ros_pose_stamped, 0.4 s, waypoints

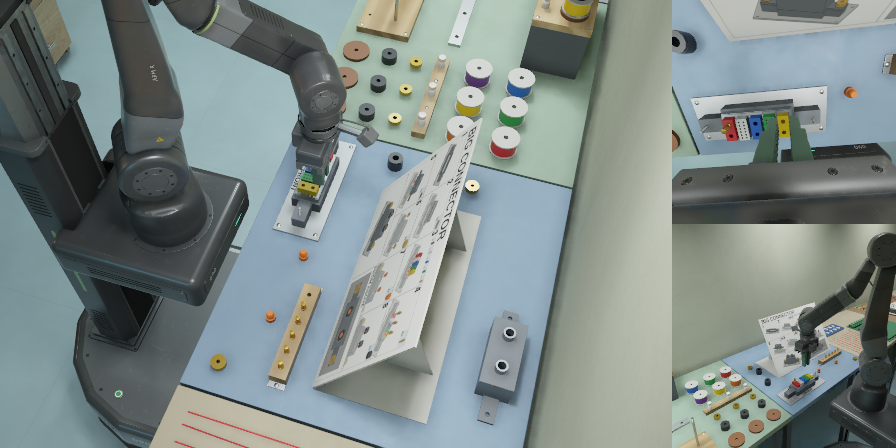R 330 101 108, 0 1 -100, -2 -100 -1, 12. Base. Camera 604 -683 1188, -17 53 -83, 95 30 0
pose: {position: {x: 0.3299, y: 0.1012, z: 0.1076}, orientation: {x: -1.000, y: 0.009, z: 0.001, w: 0.004}}
gripper: {position: 0.0124}
base: {forward: 0.0000, left: 0.0000, turn_left: 0.000}

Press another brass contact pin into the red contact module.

pose: {position: {x: 0.3597, y: -0.0610, z: 0.0909}, orientation: {x: -1.000, y: 0.005, z: 0.000, w: 0.001}}
gripper: {position: 0.0194}
